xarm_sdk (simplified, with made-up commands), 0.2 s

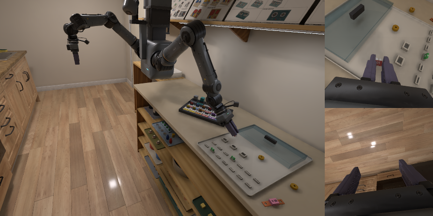R 566 -113 279, 0 0 -100, 0 100 0, 94. L -164 747 54, -31 66 -69, 91 42 -1, 18. Base. Camera 510 1234 572, -38 -79 -47, -91 41 5
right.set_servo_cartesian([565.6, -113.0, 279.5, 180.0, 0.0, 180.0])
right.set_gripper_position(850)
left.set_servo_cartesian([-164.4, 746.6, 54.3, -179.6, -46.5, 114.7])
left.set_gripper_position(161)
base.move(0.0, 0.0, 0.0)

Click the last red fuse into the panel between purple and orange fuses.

right.set_servo_cartesian([565.6, -113.1, 279.4, 180.0, 0.0, 180.0])
left.set_servo_cartesian([-161.8, 719.9, 68.7, -179.6, -36.9, 105.2])
left.set_gripper_position(0)
base.move(-0.1, 0.0, 0.0)
